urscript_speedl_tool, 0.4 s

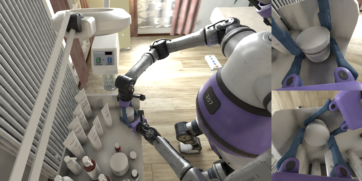R -54 689 499, 0 100 0, -29 0 -96, 70. L -53 733 498, -60 28 75, 78 0 62, 70. Camera 1435, -1 73 69, 100 1 0

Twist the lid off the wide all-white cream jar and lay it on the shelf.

speedl(in_tool([0.000, 0.001, -0.014, 0.00, 0.00, -0.69]), a=5) # right
rq_move(108) # right
speedl(in_tool([0.000, 0.000, 0.000, 0.00, 0.00, 0.00]), a=5) # left
rq_move(101) # left
